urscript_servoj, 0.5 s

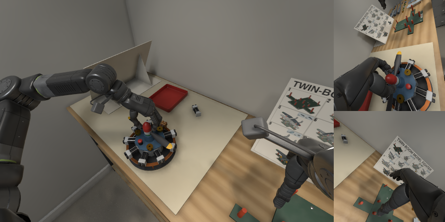R joints 114 50 -67 103 -103 98 -131, 527 -231 1074, 0 0 -100, 100 0 0, 96, tips 15 -12 123, 21 106 124, 4 106 125, -13 107 122, -28 104 102. L joints 129 57 -102 110 109 -60 0, 481 168 987, 0 0 -100, -61 79 0, 37, tips 15 -21 124, 23 -73 126, 6 -73 125, -10 -40 66, -22 -39 60. Torso joints 179. Base. Camera 282 -156 1398, 51 53 -68, 67 -74 -8
servoj([1.9870, 0.8647, -1.1671, 1.7906, -1.8008, 1.7142, -2.2836]) # right
rq_move(0) # right
set_thumb([0.015, -0.012, 0.123]) # right
set_index([0.021, 0.106, 0.124]) # right
set_middle([0.004, 0.106, 0.125]) # right
set_ring([-0.013, 0.107, 0.122]) # right
set_little([-0.028, 0.104, 0.102]) # right
servoj([2.2555, 0.9886, -1.7814, 1.9195, 1.9015, -1.0426, 0.0061]) # left
rq_move(156) # left
set_thumb([0.015, -0.021, 0.124]) # left
set_index([0.023, -0.073, 0.126]) # left
set_middle([0.006, -0.073, 0.125]) # left
set_ring([-0.010, -0.040, 0.066]) # left
set_little([-0.022, -0.039, 0.060]) # left
set_torso([0.179])
set_base([0.000, 0.000, 0.0000])

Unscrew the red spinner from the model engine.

servoj([1.9854, 0.8659, -1.1675, 1.7940, -1.8009, 1.7137, -2.2816]) # right
servoj([1.9964, 0.8697, -1.5257, 1.6064, 2.2476, -1.3862, -0.8835]) # left
rq_move(198) # left
set_thumb([0.015, -0.026, 0.124]) # left
set_index([0.023, -0.063, 0.126]) # left
set_middle([0.006, -0.064, 0.125]) # left
set_little([-0.021, -0.039, 0.060]) # left
set_torso([0.180])
set_base([0.000, 0.000, 0.0001])
